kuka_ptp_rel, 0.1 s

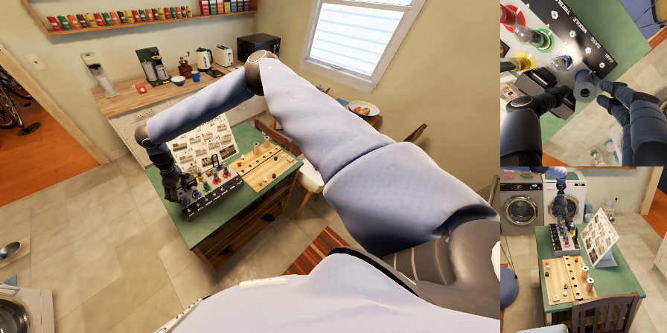R joints 93 2 -113 94 -66 1 28, 682 188 997, -1 1 -100, -90 44 1, 50, tips 0 -37 177, 15 36 178, -15 36 178. Torso joints 909. Base. Head -17 49. Camera 150 -9 1724, 62 -20 -76, -29 -96 1

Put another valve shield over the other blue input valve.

PTP_REL {A1 1.31, A2 0.99, A3 0.92, A4 0.86, A5 -0.91, A6 1.07, A7 -0.14}
GRIP(50.4)
